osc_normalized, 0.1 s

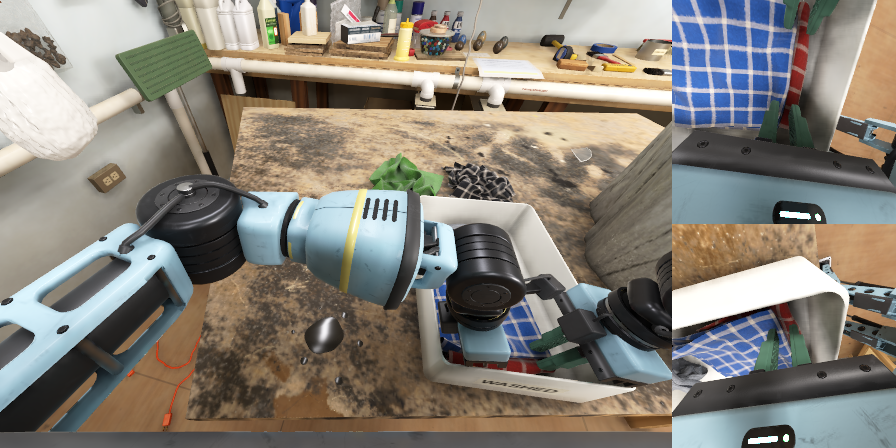R 303 -327 55, -2 23 -97, -99 12 4, 16. L 316 -217 58, -9 -30 -95, -99 14 5, 16. Base. Head 0 47. Camera 183 0 485, 68 0 -73, 0 -100 0

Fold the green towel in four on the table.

[-0.001, 0.001, 0.008, 0.000, 0.000, 0.000, 0.70, -0.001, 0.000, 0.004, 0.000, 0.000, 0.000, 0.72, 0.000, 0.000, 0.000, 0.000, 0.000]
